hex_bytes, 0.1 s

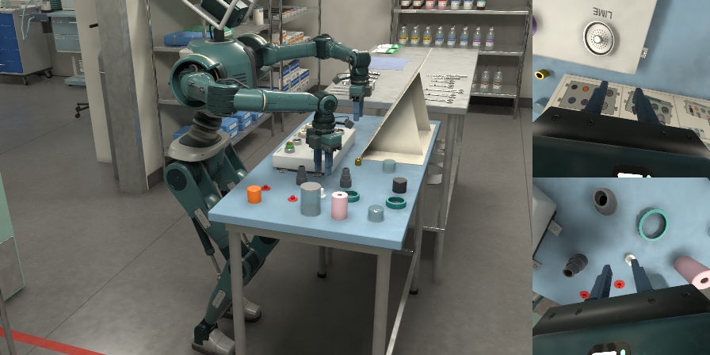R 155 645 1599, 0 100 1, 58 1 -81, 35. L 327 613 2049, 0 100 -1, 38 1 93, 46. Base. Camera 728, -1 38 92, 100 3 0

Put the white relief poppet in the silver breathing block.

7B084B82980B7FE7E7AF380080080080080080094C800800800
